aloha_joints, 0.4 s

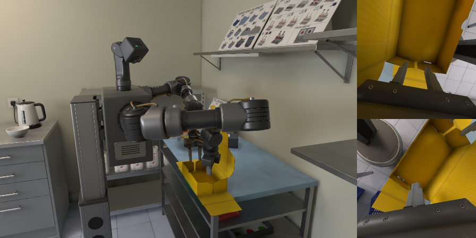R joints 98 29 -110 132 -58 -14 -131, 404 -116 958, 11 29 -95, 64 71 29, 0. L joints 99 19 -116 120 -58 -5 -83, 420 104 929, 0 -14 -99, -100 2 -1, 43. Torso joints 775. Base. Camera -37 -1055 1479, 29 92 -25, 95 -30 -1
[1.735, 0.333, -2.019, 2.100, -1.013, -0.081, -1.455, 0.39, 1.710, 0.510, -1.915, 2.307, -1.004, -0.251, -2.287, 0.00, 0.775, 0.000, 0.000, 0.000]

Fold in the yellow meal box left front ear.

[1.717, 0.331, -2.027, 2.081, -1.005, -0.084, -1.471, 0.42, 1.719, 0.703, -1.927, 2.319, -0.994, -0.124, -1.651, 0.00, 0.773, 0.000, 0.000, 0.000]
